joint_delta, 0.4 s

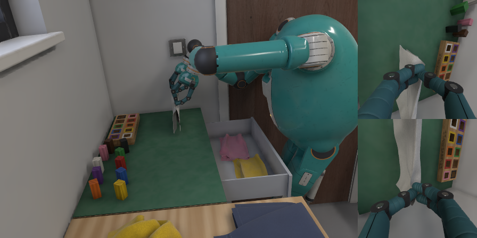R joints 51 4 -4 98 10 -108 4, 573 -100 954, 47 14 -87, 83 28 49, 0, tips 0 -9 143, 12 -1 146, -12 5 143. L joints 93 38 -79 101 -120 89 103, 522 58 955, 47 15 -87, 82 28 50, 0, tips 0 8 143, 12 5 145, -12 -5 145. Torso joints 482. Base. Camera 225 1232 1415, 23 -88 -41, -97 -21 -10

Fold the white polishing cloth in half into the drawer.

Rt500510495i500489495m500498499 Lt500488494i500508496m500509496 B500500500
